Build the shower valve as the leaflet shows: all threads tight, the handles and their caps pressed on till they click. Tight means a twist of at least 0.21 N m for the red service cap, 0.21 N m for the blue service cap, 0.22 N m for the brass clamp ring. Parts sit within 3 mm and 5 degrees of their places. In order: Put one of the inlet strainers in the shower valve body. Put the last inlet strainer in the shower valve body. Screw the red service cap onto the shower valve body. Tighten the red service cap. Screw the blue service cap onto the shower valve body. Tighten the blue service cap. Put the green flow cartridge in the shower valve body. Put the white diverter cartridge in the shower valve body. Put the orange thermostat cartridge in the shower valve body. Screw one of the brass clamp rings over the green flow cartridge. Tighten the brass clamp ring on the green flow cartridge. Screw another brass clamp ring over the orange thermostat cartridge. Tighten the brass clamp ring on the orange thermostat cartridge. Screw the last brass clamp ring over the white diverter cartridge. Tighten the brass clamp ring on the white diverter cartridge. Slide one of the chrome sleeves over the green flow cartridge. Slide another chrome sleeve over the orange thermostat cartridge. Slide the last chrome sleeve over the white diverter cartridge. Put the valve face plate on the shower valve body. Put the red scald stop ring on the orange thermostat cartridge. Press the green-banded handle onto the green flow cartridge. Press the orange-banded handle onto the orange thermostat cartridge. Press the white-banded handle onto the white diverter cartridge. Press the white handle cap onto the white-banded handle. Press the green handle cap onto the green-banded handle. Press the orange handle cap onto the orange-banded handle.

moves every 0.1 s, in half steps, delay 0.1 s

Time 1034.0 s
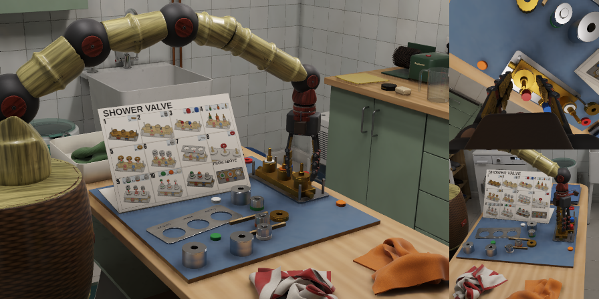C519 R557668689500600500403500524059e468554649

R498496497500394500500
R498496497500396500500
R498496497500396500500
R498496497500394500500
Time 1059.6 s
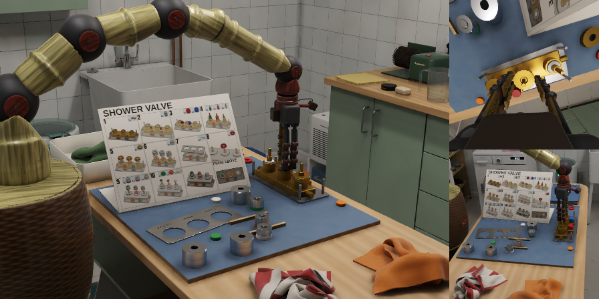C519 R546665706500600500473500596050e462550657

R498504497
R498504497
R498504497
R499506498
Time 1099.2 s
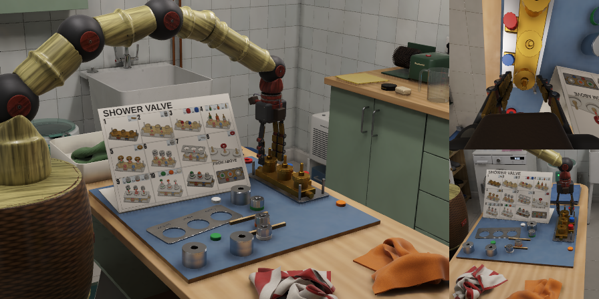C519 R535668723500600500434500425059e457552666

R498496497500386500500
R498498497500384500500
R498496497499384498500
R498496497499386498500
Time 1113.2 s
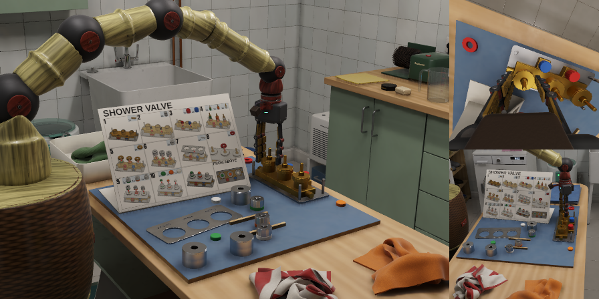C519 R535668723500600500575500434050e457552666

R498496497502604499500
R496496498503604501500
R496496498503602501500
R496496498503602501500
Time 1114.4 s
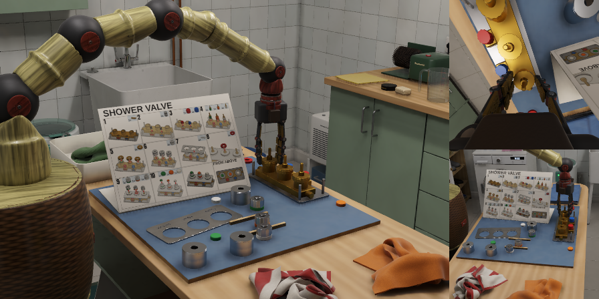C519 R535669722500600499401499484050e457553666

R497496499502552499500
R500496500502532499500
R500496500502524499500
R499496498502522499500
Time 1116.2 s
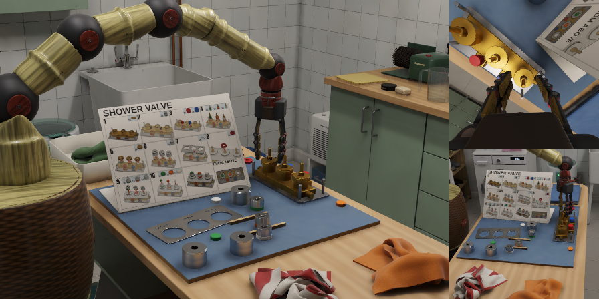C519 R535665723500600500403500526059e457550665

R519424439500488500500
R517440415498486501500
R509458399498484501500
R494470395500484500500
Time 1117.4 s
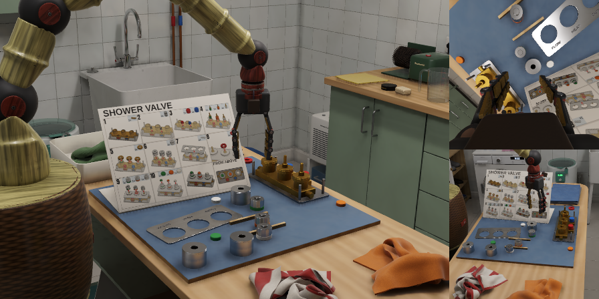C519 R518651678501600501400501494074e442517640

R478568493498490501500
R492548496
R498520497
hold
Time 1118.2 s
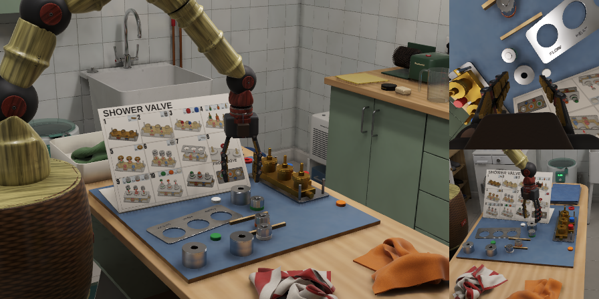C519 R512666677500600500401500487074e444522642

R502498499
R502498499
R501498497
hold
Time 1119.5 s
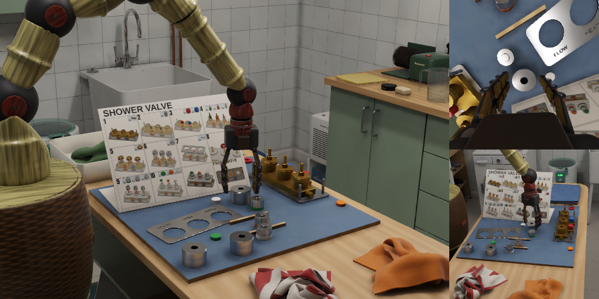C519 R512675677500600500401500487074e447527643

hold
hold
R501498497501500502473
hold
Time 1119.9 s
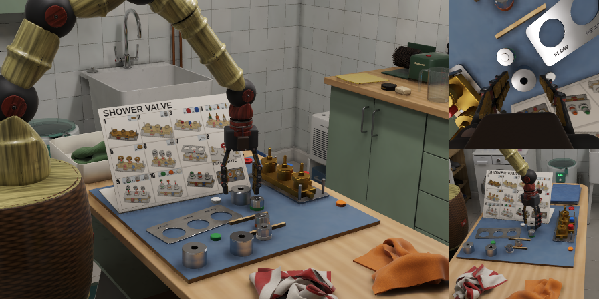C519 R512675677500600500401500487074e448528644

hold
R498496497
hold
hold
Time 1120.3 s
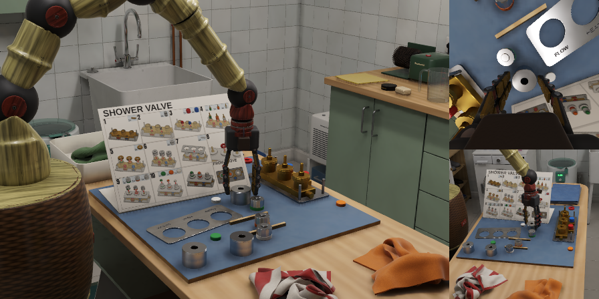C519 R512675677500600500401500487062e448528643

hold
hold
hold
hold
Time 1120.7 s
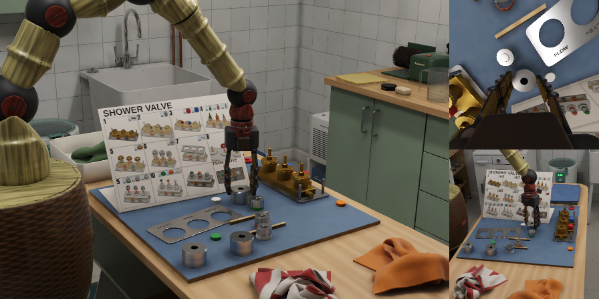C519 R512675677500600500401500487056e448528643

hold
hold
R499478498
R501458497
R503430498
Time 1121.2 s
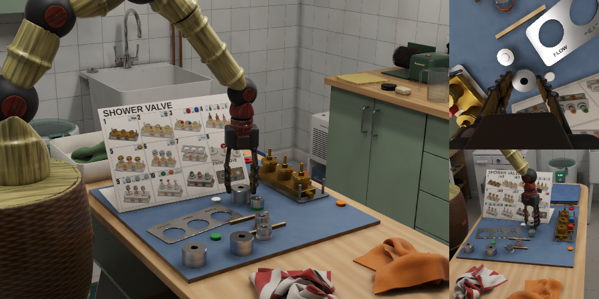C519 R512673677500600500401500487056e448527643

R506416498
R518404502500502500500
R532406507
R555416513500502500500
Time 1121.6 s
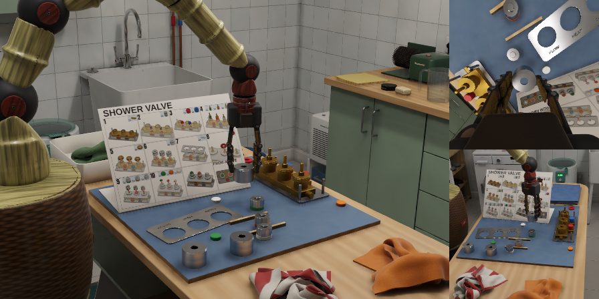C519 R515656677500600500401500488056e442519640

R570432517
R584454520500502500500
R592474521500504500500
R596490524
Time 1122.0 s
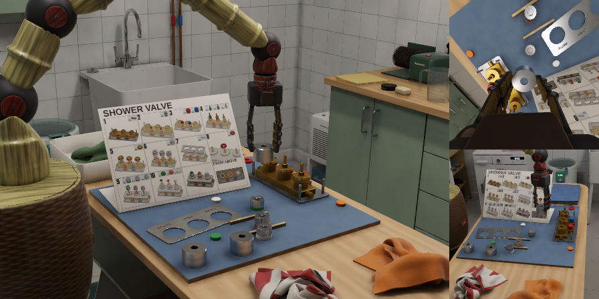C519 R530644682500600500401500490056e446520641

R596496524
R591502523501502497500
R578506519
R555514513
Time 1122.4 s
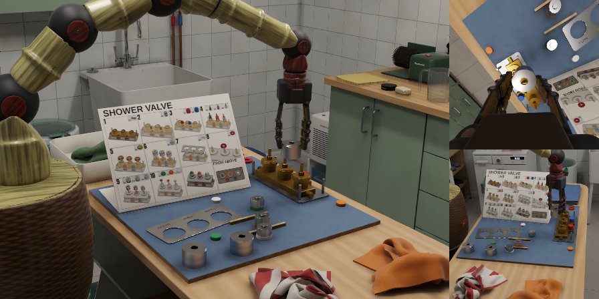C519 R551644687499600499400499491056e459535645

R531518506
R510512500
hold
hold
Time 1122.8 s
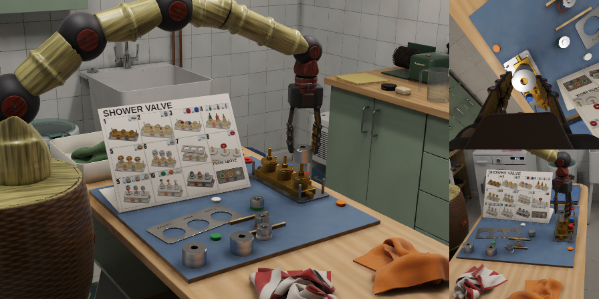C519 R557647689500600500400500491056e465544647

hold
hold
hold
R497512499
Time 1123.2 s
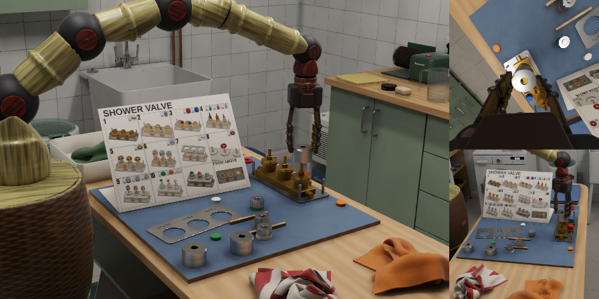C519 R557647689500600500400500491056e465544647

R498526501
R497538499
R499534498
R499522498
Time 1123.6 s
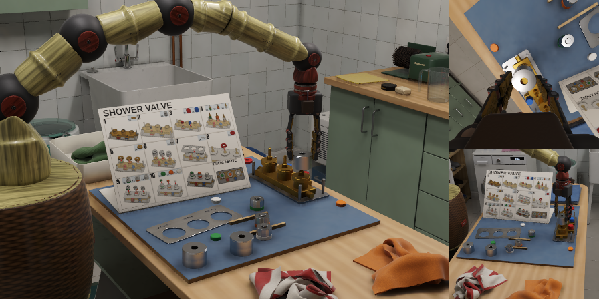C519 R557654689500600500400500491056e466547648

R498510497
hold
hold
hold
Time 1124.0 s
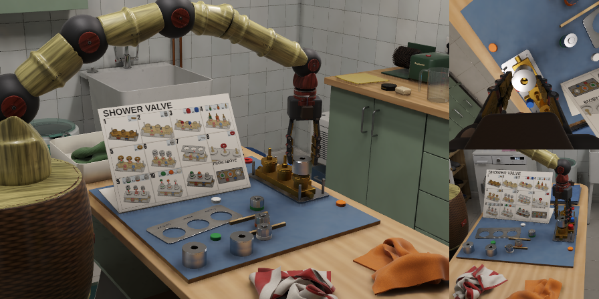C519 R557656689500600500400500491056e466548648

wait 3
R496496498
hold
R496494498
hold
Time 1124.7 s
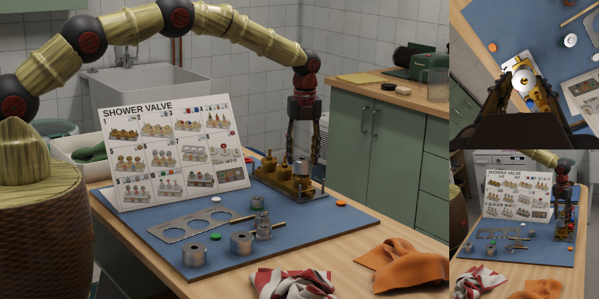C519 R557656689500600500400500491056e466548648

hold
hold
R498498497
R498502497
R498504497
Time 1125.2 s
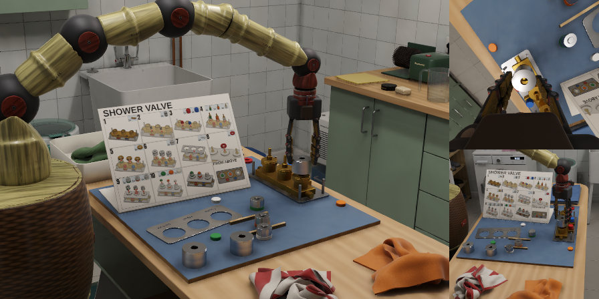C519 R557656689500600500400500491056e466548648

R498504497
R498504497
R498506497
R498506497
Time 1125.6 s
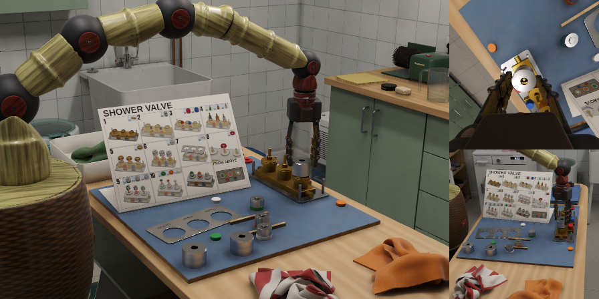C519 R557658689500600500400500491056e467549648

R498506497
R496506498
R497508499
R497508499
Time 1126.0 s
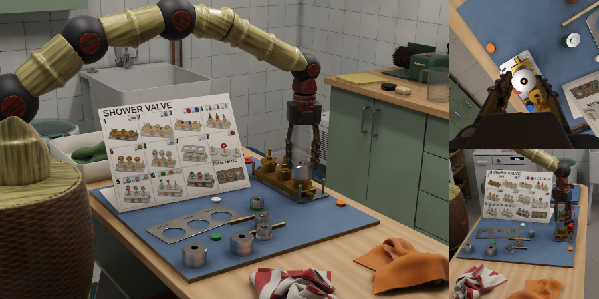C519 R557660689500600500400500491056e467550648

R499508498
R499506498
R497506499
R496506498
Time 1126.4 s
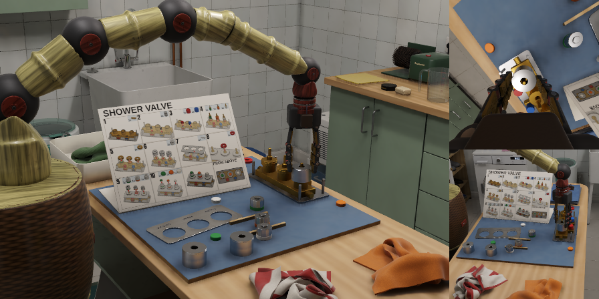C519 R557663689500600500400500491056e467551648

R496508498
R497508499
R499508498
R497506499
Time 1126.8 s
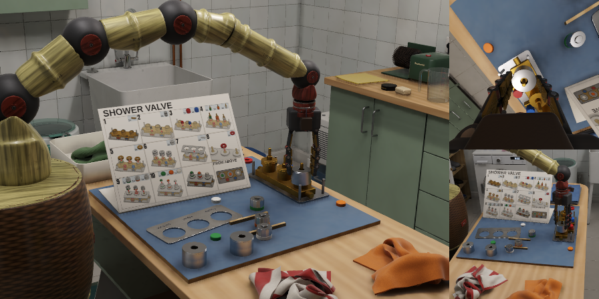C519 R557665689500600500400500491056e468552649

R497506499
R497506499
R497508499
R497508499
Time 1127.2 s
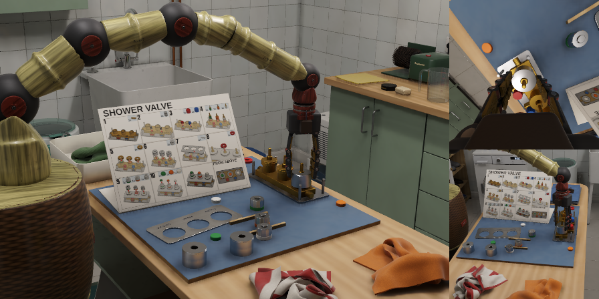C519 R557667689500600500400500491056e468554649

R497508499
R497506499
hold
hold
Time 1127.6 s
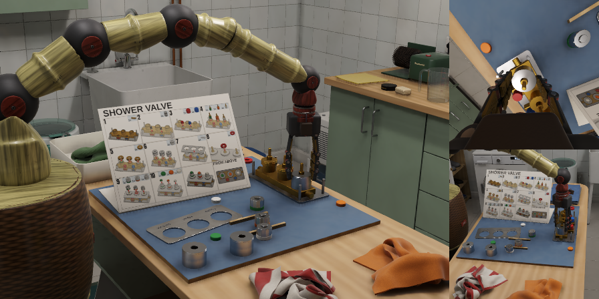C519 R557668689500600500400500491056e469555649

R497500499
R497496499500502500510
hold
R497496499502500499500
hold
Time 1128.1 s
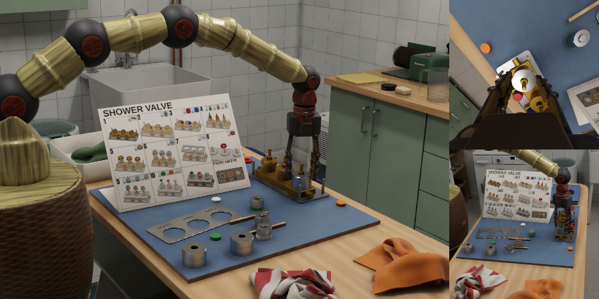C519 R557668689500600500400500492056e469555649

hold
hold
R498492497
R497476495
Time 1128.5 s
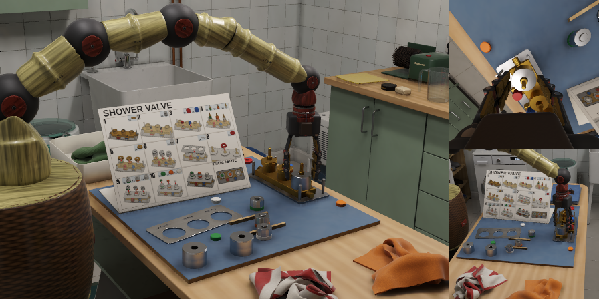C519 R557668690500600500400500492066e468554649

R494458492500500500507
R482452466
R466460436
R454470412500498500500
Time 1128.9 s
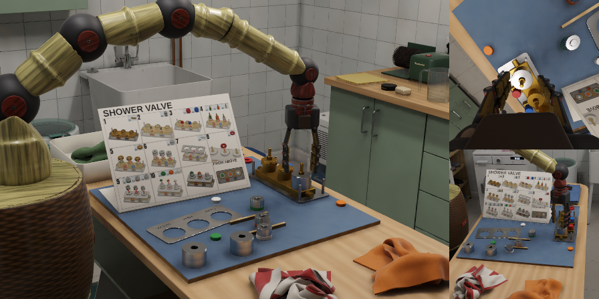C519 R554662685500600500400500492066e466548647

R452478402
R449488401
R450494403498498501500
R452496405
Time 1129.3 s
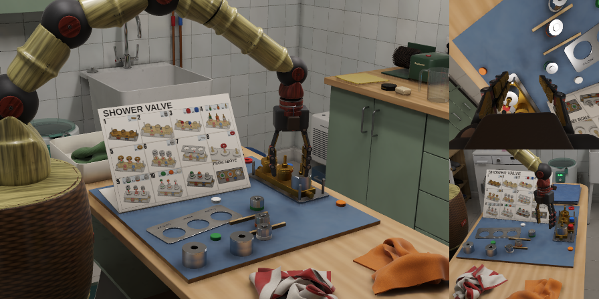C519 R544658666501600501400501491073e459533636

R452496405499498503500
R449496404499498503500
R448496403498498501500
R448496403
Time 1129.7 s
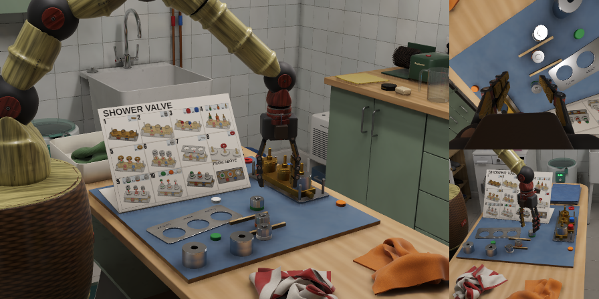C519 R534658646500600501401500489073e453524626

R449498404498498501500
R450502406
R450502406498498501500
R450504406498498501500
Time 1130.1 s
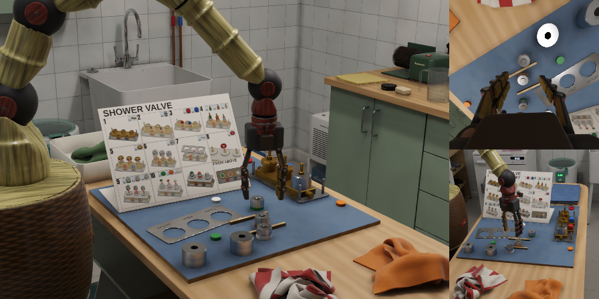C519 R524658625500600501401501488073e447517616

R450506406498498501500
R452514412498498501500
R458520422
R471528447
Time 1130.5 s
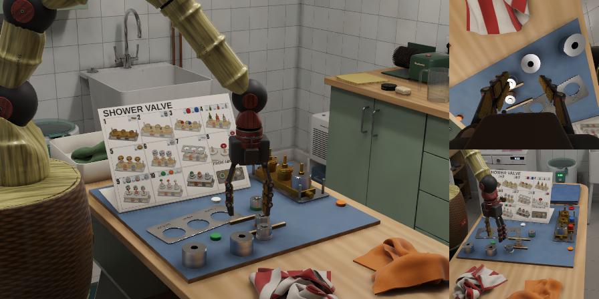C519 R515661606500600501401501486073e442514607

R482530474
R493518493
hold
hold
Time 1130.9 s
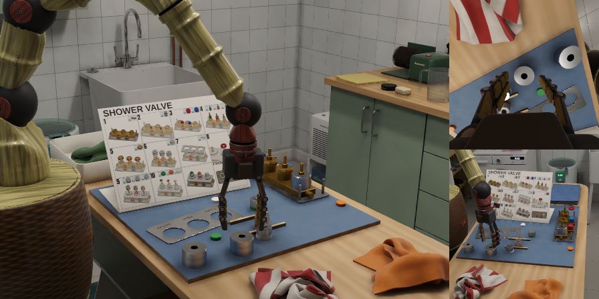C519 R512666600500600500401500486073e443516603

hold
hold
hold
R498498504
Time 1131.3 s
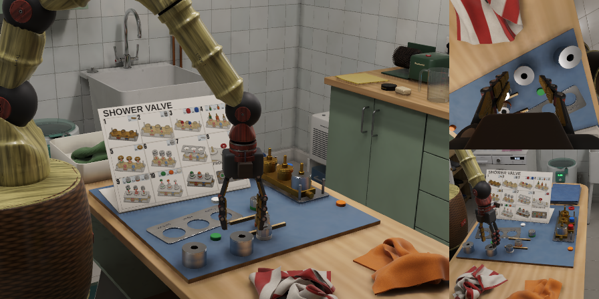C519 R512666600500600500401500486073e443516603

hold
hold
hold
R496510501
R496526501
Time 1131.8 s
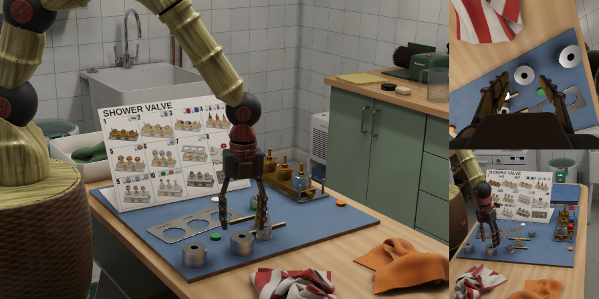C519 R512666601500600500401500486073e443516603

R497534502
R501530502
R498522501
R496512501
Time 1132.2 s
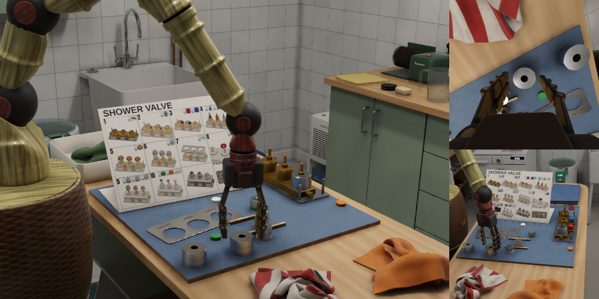C519 R512673601500600500401500486073e447520603

R496504501
hold
hold
R498496501500498500473
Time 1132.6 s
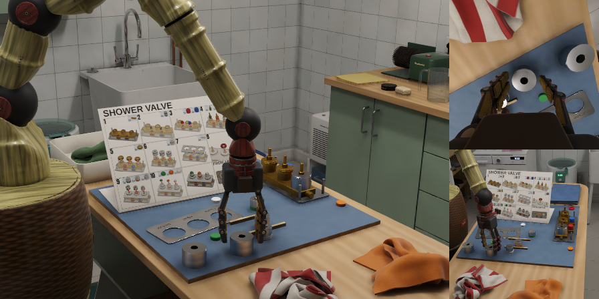C519 R511675601500600500401500486073e448521603

hold
hold
hold
hold
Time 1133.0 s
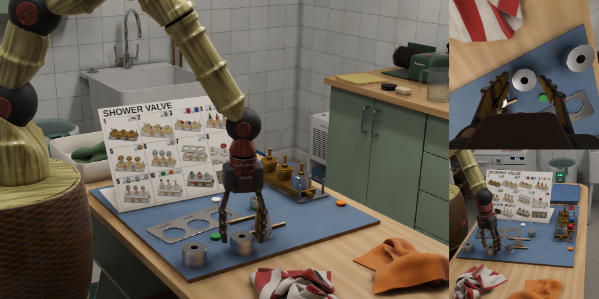C519 R512675601500600500401500485072e448521603

hold
hold
hold
hold
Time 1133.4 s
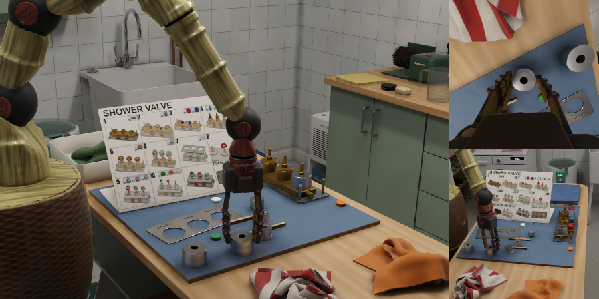C519 R512675601500600500401500485056e448521603

hold
hold
hold
R496474501
R497450502
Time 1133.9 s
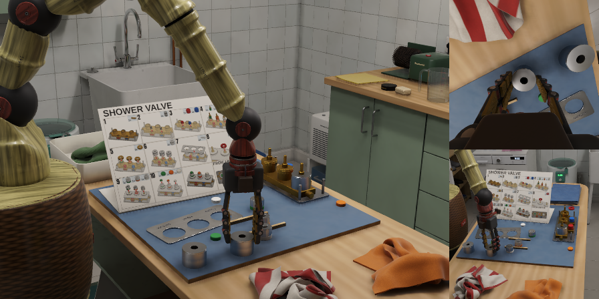C519 R512675601500600500401500485056e448521603

R502420513
R505406528
R515404550
R520416571
